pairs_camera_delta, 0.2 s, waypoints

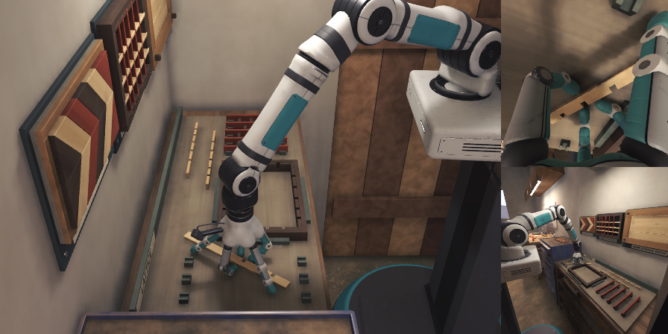R -22 227 1219, 0 83 56, 58 -46 68, 36, tips 0 -26 132, 112 -36 130, 16 21 132, -15 21 133, -110 -36 132. Base. Camera 881, -1 -83 -56

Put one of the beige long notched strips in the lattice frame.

position x=+0 y=+0 z=+0 grip=-8 thumb thumb_x=+0 thumb_y=+5 thumb_z=+0 index index_x=+2 index_y=+0 index_z=-1 middle middle_x=-3 middle_y=-4 middle_z=+0 ring ring_x=+3 ring_y=-4 ring_z=+0 little little_x=-3 little_y=-1 little_z=-3
